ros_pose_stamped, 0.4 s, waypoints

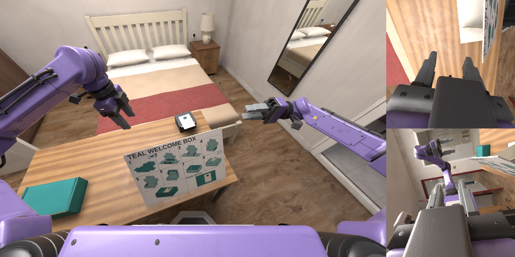R 468 -203 374, -9 100 0, 0 0 -100, 30. L 448 244 357, 3 -14 -99, -100 0 -3, 51. Base. Head 0 52. Camera 126 1 717, 62 0 -79, 0 -100 0
right_pose: {position: {x: 0.4682, y: -0.2027, z: 0.3745}, orientation: {x: -0.708, y: -0.032, z: 0.031, w: 0.705}}
right_gripper: {position: 0.0301}
left_pose: {position: {x: 0.4483, y: 0.2439, z: 0.3566}, orientation: {x: 0.705, y: -0.706, z: 0.061, w: 0.037}}
left_gripper: {position: 0.0510}
base: {forward: 0.0000, left: 0.0000, turn_left: 0.000}
head: {pan: -0.001, tilt: 0.907}

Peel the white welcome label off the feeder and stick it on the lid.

right_pose: {position: {x: 0.4682, y: -0.2048, z: 0.3754}, orientation: {x: -0.709, y: -0.032, z: 0.031, w: 0.704}}
left_pose: {position: {x: 0.4481, y: 0.2433, z: 0.3568}, orientation: {x: 0.701, y: -0.709, z: 0.063, w: 0.040}}
base: {forward: 0.0000, left: 0.0000, turn_left: 0.116}
head: {pan: 0.001, tilt: 0.907}
